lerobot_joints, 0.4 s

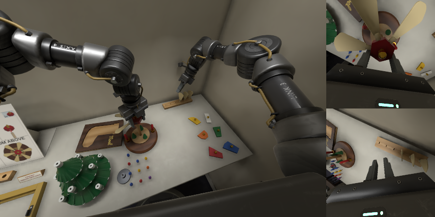R joints 102 19 -121 53 -58 44 90, 680 -203 162, -2 41 -91, 70 -64 -30, 18. L joints 113 9 -108 111 -69 17 47, 450 60 184, 0 0 -100, 58 -82 0, 51. Torso joints 732. Base. Camera 129 -12 607, 67 -10 -74, -15 -99 0
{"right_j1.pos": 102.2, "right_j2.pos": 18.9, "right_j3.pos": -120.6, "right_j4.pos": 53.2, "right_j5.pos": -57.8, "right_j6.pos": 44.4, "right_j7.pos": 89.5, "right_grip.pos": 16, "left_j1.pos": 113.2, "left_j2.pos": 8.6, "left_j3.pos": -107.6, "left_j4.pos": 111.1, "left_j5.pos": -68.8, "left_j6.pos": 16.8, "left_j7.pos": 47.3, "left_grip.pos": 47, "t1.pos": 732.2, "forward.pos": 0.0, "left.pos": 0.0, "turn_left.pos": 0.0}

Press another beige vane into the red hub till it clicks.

{"right_j1.pos": 101.8, "right_j2.pos": 15.1, "right_j3.pos": -125.6, "right_j4.pos": 51.4, "right_j5.pos": -58.7, "right_j6.pos": 31.1, "right_j7.pos": 91.0, "right_grip.pos": 16, "left_j1.pos": 113.2, "left_j2.pos": 8.6, "left_j3.pos": -107.6, "left_j4.pos": 111.0, "left_j5.pos": -68.8, "left_j6.pos": 16.8, "left_j7.pos": 47.0, "left_grip.pos": 38, "t1.pos": 732.2, "forward.pos": 0.0, "left.pos": 0.0, "turn_left.pos": 0.0}
